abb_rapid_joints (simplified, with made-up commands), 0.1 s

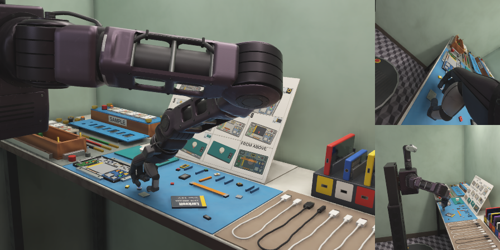R joints 87 53 -123 124 79 -27 -18, 342 -79 14, 0 0 -100, 5 100 0, 15, tips 14 20 91, 14 59 91, 5 37 63, -8 34 56, -18 33 50. Torso joints 639. Base. Camera -247 -711 387, 74 63 -24, 65 -76 3
MoveAbsJ [87.0,52.6,-122.6,124.5,78.6,-26.8,-17.6], v10, fine, tool0;
g_MoveTo 14.9;
Set_thumb [13.8,20.2,90.6];
Set_index [14.2,58.9,91.2];
Set_middle [5.3,36.5,62.9];
Set_ring [-8.4,34.1,55.6];
Set_little [-18.0,32.9,50.4];
Set_torso [638.7];
Set_base [0.0,0.0,0.0];

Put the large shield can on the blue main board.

MoveAbsJ [86.4,52.3,-122.4,124.4,76.8,-27.0,-15.7], v30, fine, tool0;
g_MoveTo 14.8;
Set_thumb [13.9,20.6,90.1];
Set_index [13.8,58.9,91.3];
Set_middle [5.3,36.9,62.7];
Set_ring [-8.4,34.0,55.9];
Set_little [-17.8,32.9,50.6];
Set_base [-0.2,0.2,0.0];
